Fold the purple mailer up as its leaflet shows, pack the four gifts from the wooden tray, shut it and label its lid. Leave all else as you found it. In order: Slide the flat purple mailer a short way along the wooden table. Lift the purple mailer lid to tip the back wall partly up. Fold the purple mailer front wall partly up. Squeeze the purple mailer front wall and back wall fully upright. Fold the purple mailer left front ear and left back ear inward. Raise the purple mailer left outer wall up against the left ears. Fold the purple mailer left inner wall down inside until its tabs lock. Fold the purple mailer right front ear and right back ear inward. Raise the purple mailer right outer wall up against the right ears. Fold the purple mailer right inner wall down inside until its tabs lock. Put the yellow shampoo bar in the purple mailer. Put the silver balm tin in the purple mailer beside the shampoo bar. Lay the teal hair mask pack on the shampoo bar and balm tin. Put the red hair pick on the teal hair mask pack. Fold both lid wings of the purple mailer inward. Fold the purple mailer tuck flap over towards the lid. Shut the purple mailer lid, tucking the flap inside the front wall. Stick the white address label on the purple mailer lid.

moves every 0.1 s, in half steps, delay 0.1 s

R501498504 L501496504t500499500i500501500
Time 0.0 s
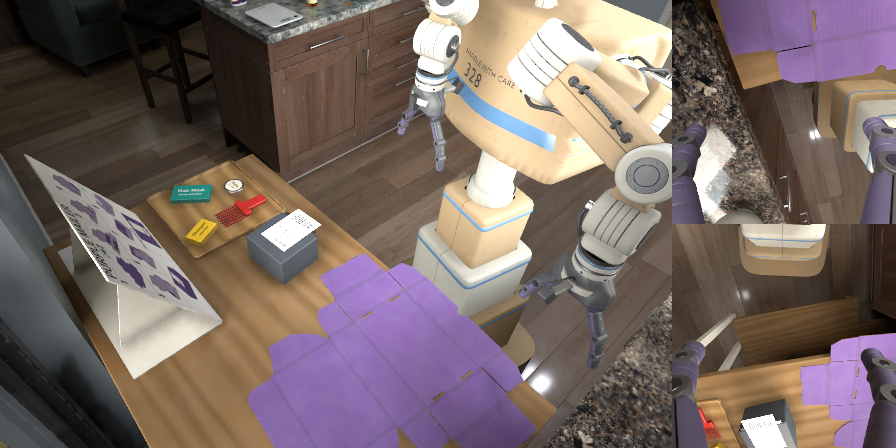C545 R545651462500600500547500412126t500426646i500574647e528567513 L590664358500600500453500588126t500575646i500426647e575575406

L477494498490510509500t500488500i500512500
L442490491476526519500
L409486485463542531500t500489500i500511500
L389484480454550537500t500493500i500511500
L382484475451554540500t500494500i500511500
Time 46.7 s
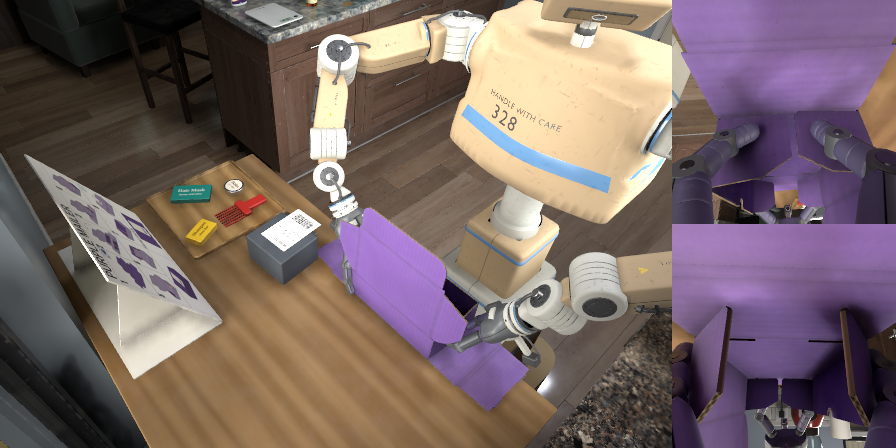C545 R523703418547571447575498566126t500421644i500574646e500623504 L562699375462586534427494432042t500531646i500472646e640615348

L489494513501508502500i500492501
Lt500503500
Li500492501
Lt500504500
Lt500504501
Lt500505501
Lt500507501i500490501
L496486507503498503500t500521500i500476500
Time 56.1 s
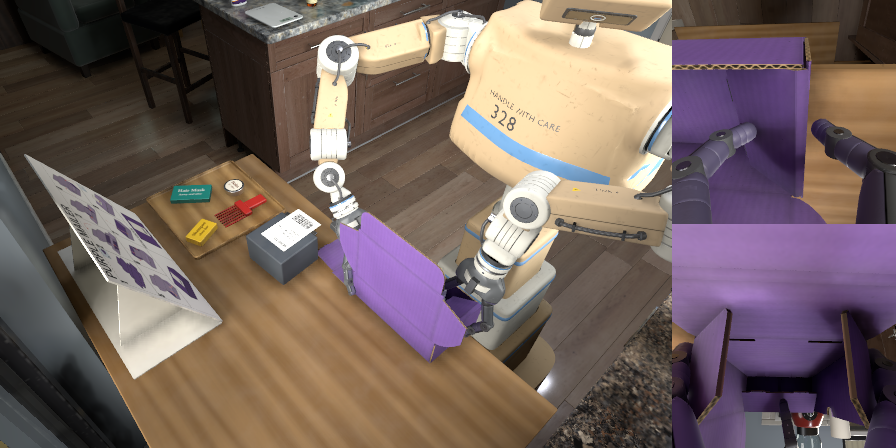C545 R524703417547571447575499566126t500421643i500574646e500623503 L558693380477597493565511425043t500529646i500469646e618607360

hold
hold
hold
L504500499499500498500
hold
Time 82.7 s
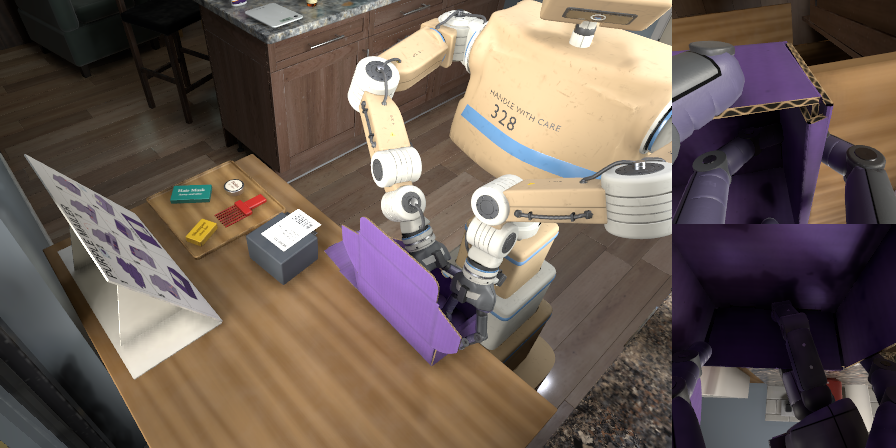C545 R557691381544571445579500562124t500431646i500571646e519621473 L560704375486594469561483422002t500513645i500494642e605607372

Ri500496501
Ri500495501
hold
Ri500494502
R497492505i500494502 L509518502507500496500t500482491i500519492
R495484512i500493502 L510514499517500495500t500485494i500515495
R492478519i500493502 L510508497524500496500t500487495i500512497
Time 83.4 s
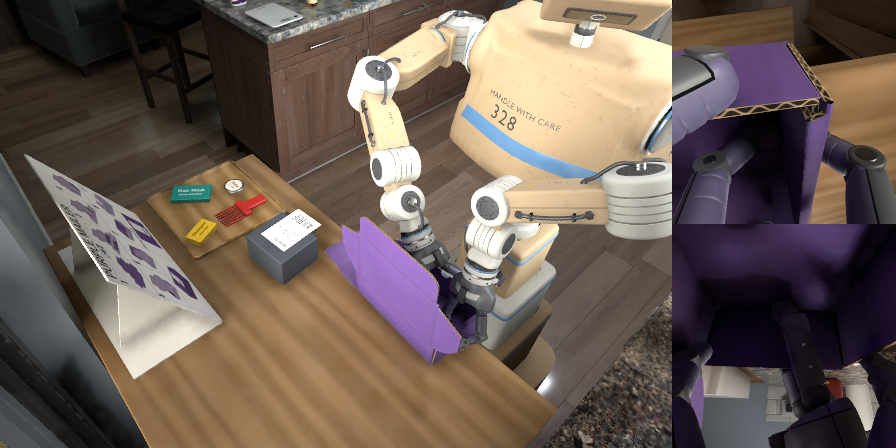C545 R556690382543571445579500562122t500431646i500570646e519621473 L560704375487595471561485422003t500513645i500494642e605607372

R491476519 L509506496526500497500t500488495i500511497
R493474520 L507502496526500497500t500489496i500510497
R495476520i500499500 L507500496524500498500t500491497i500510497
R498484515i500503499 L507500496518500497500
Ri500504499 L506500498t500492497
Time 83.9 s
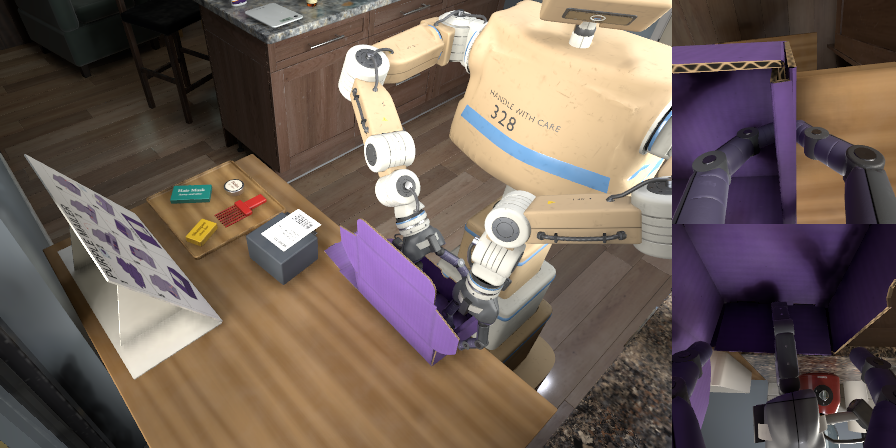C545 R554685386543571444579500561116t500431646i500564648e514617478 L560703374489599492561501421004t500512645i500492644e613607364

Lt500493497i500511496
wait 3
Lt500494498
R502498501
hold
hold
R504498493495500495500t500502500i500498500
R507498486490502492500t500513500i500489500
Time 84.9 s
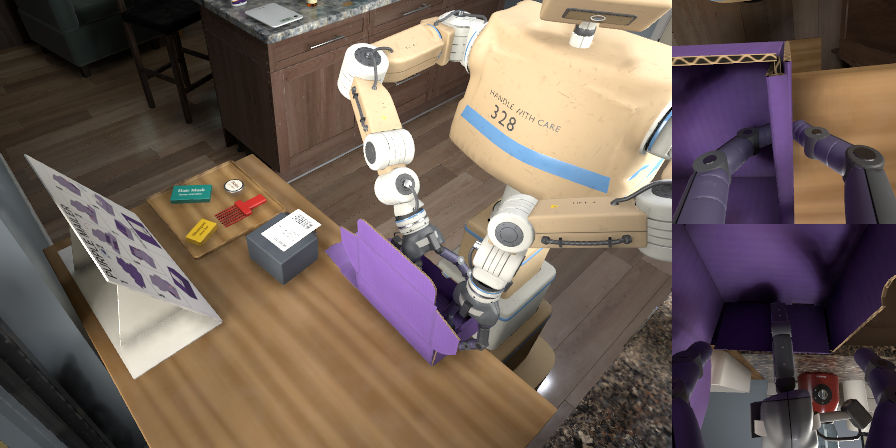C545 R554685386544571444579500562120t500431646i500568647e514616478 L560703374489599494561502421005t500513646i500491645e614607363

R506498482487502491500i500489500
R506498482488500493500i500489500
R506498482490500492500t500505500i500489500
R508498483490502492500t500504500i500489500
R510498485492502494500t500505500i500489500
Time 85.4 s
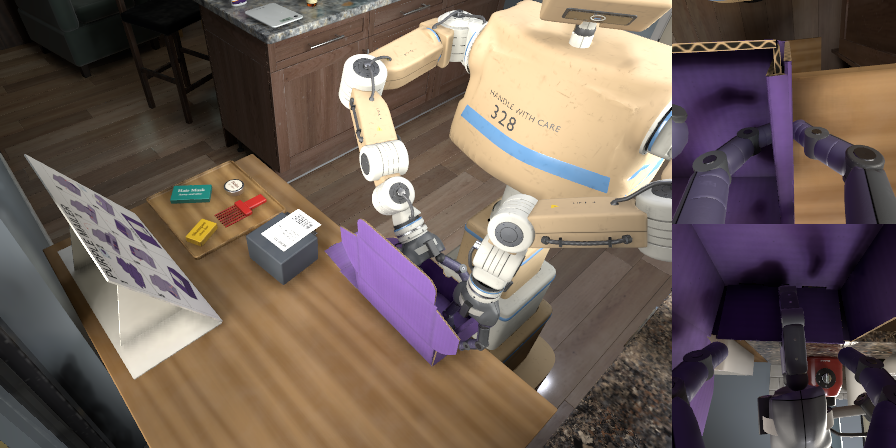C545 R555685381548561438579500561090t500445647i500552647e514622478 L560703374489599494561502421005t500513646i500492645e614607363

R512498484493500496500t500506500i500496500
R514500484t500508500i500496500 Li500512495
R512500484t500498500i500497500
R511500487t500505500i500484498
R510502491t500502500i500499500
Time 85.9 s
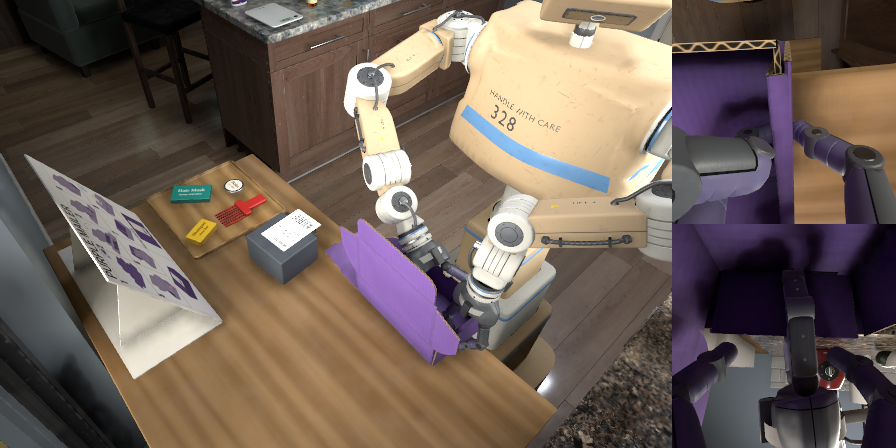C545 R558685376550558435579500561075t500451647i500543647e516625476 L560703374489599494561502421005t500513646i500492645e614607363

R507506496t500504499
R506508498i500502500
R504510501t500501500i500503500
R502512501t500501500
R501512502
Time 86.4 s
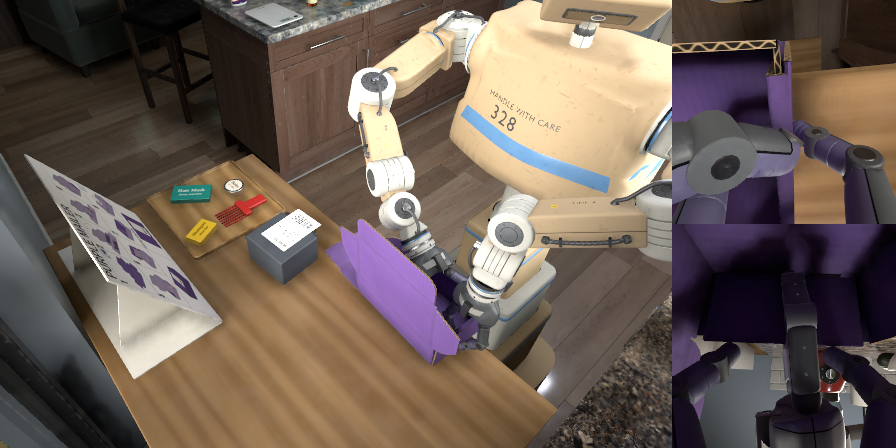C545 R559688375550557435579500561068t500456646i500541647e519627474 L560703374489599494561502421005t500513646i500492645e614607363

R501514504i500502500
R501518504i500502500
R502522506
R500522506
R500522506i500502501
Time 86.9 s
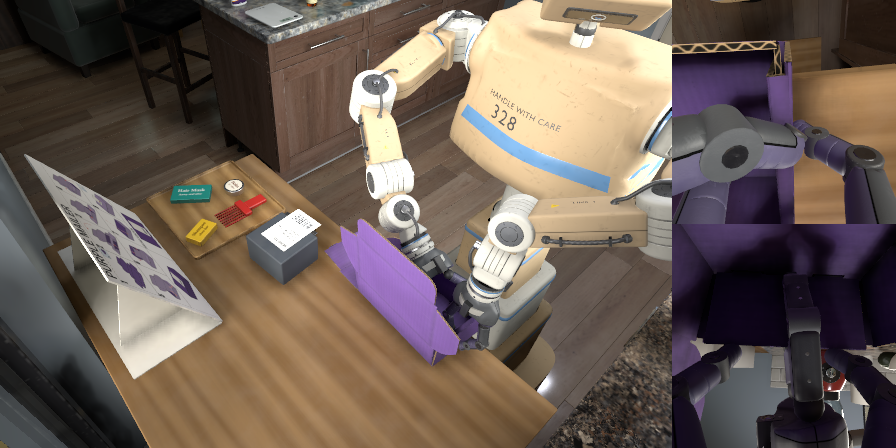C545 R559688374550556434579501561069t500456646i500542646e519629474 L561703374489599494561502421005t500513646i500492645e614608363

hold
Rt500500501i500502501
hold
Ri500502501 Lt500495498i500512494
hold
R500526508
R499530511t500499500i500502501
R499534511
R497536513
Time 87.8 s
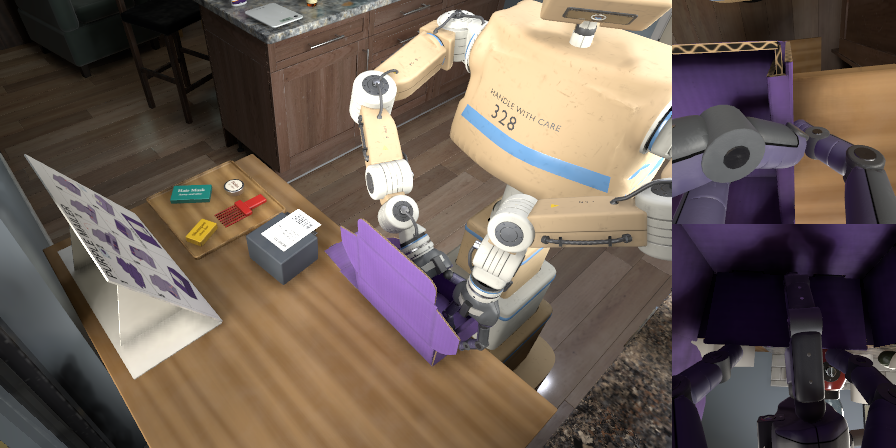C545 R559688374551555434579500561069t500457646i500543646e519629474 L560703374489599494561502421005t500513646i500492644e613608363

Ri500503501
hold
R497536511t500499501
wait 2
Rt500498500 Lt500492497i500516492
Lt500485493i500525485
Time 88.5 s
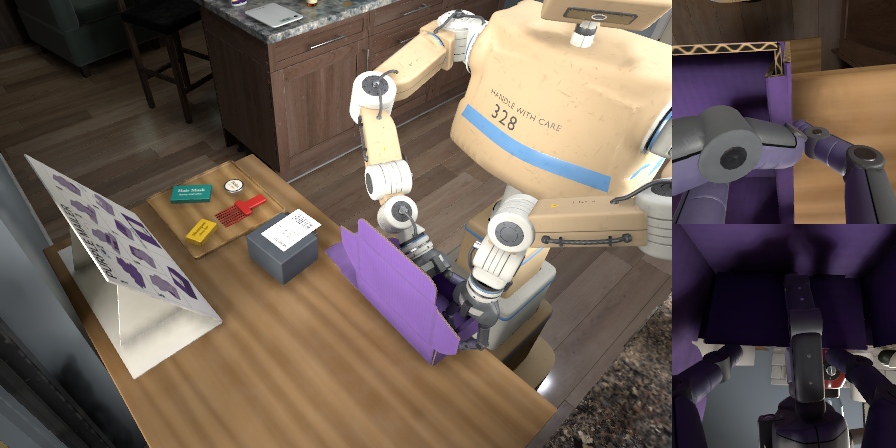C545 R559688374551555433579500561069t500457646i500543646e519630474 L560703374489599494561502420004t500513645i500492644e613608364

L504502499t500480490i500531480
L506504498
Ri500503502 L506506498t500481491
Rt500497501 Li500531480
L504506501
Ri500503501
hold
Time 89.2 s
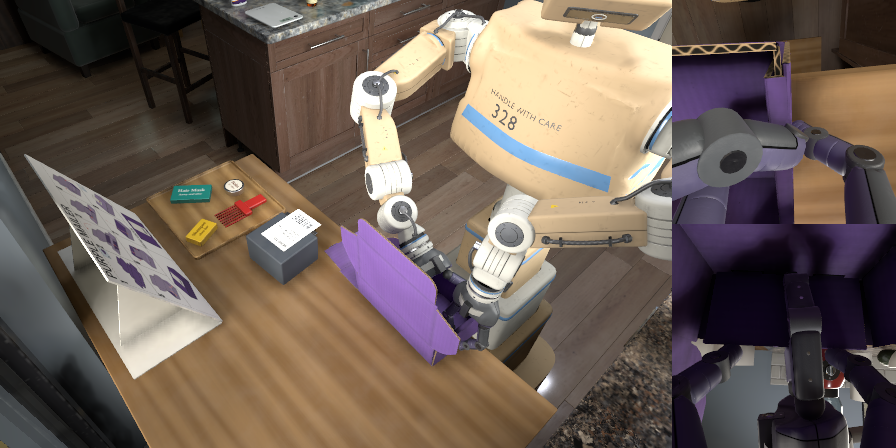C545 R559688374551555434579500561069t500457646i500543647e519630474 L560703374489599494561502420003t500512645i500493644e613608364

Rt500497500
hold
Ri500504500
L500498500500500500500
hold
hold
hold
L501498502
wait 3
Lt500482492i500529481
Rt500496500 Lt500491496i500515492
R499532511i500504500 Lt500501500i500500501
R499530511 L504496499t500502500i500498500
R499528511 L506494498t500504500i500496500
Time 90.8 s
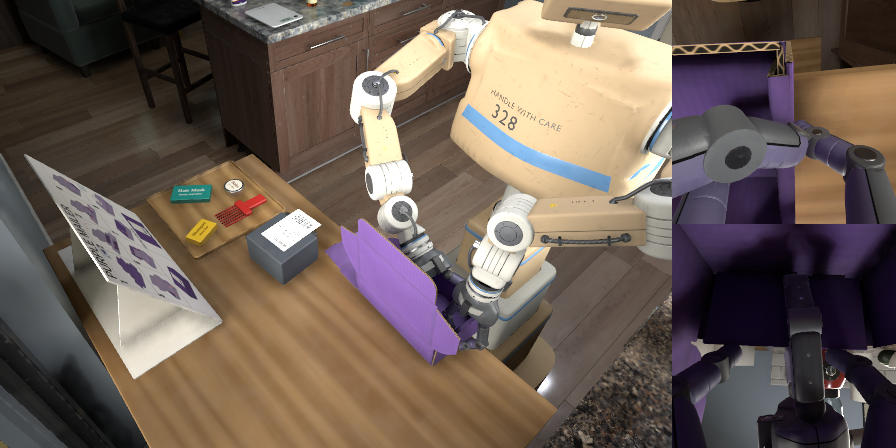C545 R559688374551555434579500561069t500457646i500543646e519630474 L560703374489599494561502421005t500514646i500492644e613608364

L506490498t500507500i500491500
L504486499i500490501
Ri500505501 L502488501i500489501
Li500495501
Rt500497501 Li500498501
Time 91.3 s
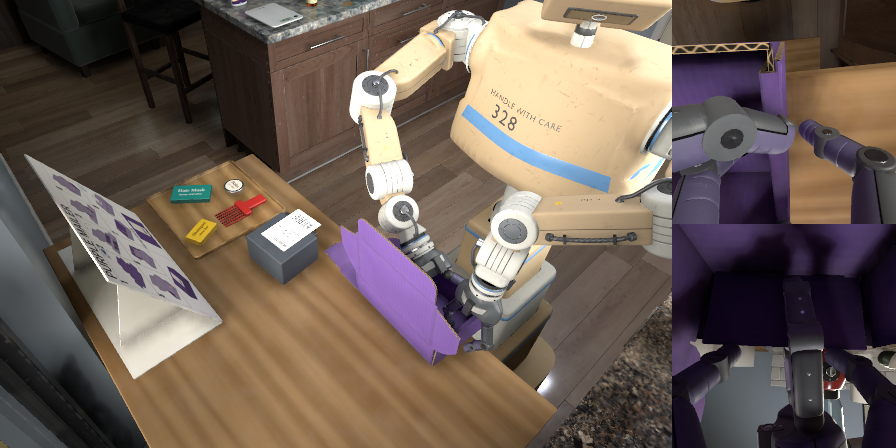C545 R559688374551555434579500561069t500456646i500542646e519629474 L561701374489599494561502421024t500521646i500481645e614607363

hold
L502498501t500508500i500493500
Ri500506501 L502488501t500520500i500481500
L504476499t500530500i500470500
L504462499t500535500i500464500
Rt500498500 L505454497t500536499i500461499
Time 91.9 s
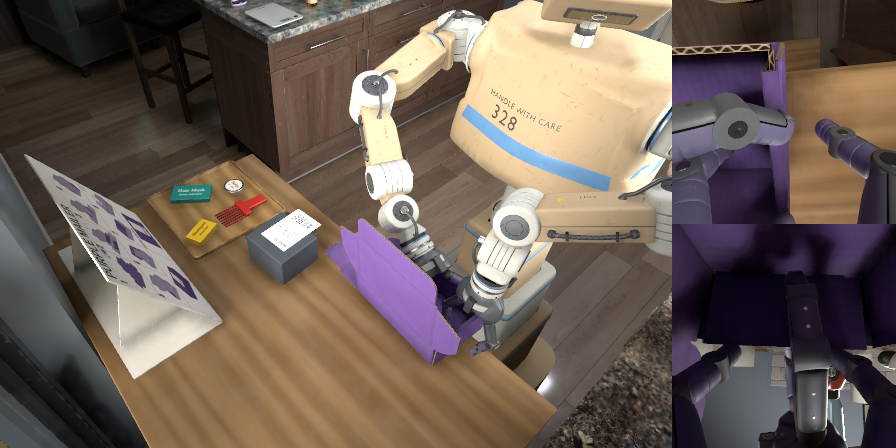C545 R559688374550555434579501561070t500456646i500542646e519629474 L562699374489599494561502421060t500540646i500463647e615605363

L507450496500502500500t500535493i500461491
L511448493500506500500t500532485i500467485
Ri500506501 L517454487502514506500t500520487i500479487
L525462479501524512500t500510492
L530474473502534516500t500503498i500495497
